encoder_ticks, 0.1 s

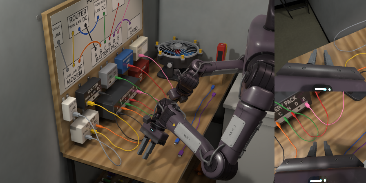R joints 3 36 -27 115 -49 -91 126, 443 -248 92, 42 -39 -82, -69 -73 0, 24. L joints 18 25 -46 103 -23 -102 118, 476 163 89, 35 46 -82, 80 -60 0, 24. Torso joints 810. Base. Camera 150 1329 1085, 25 -83 -50, -96 -28 -1
2085,2458,1738,3356,1490,1014,3482,24,2254,2334,1526,3216,1784,888,3392,24,810,0,0,2048

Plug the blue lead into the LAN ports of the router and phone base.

2068,2478,1740,3361,1500,1018,3495,24,2256,2327,1516,3209,1794,876,3407,24,810,0,0,2048
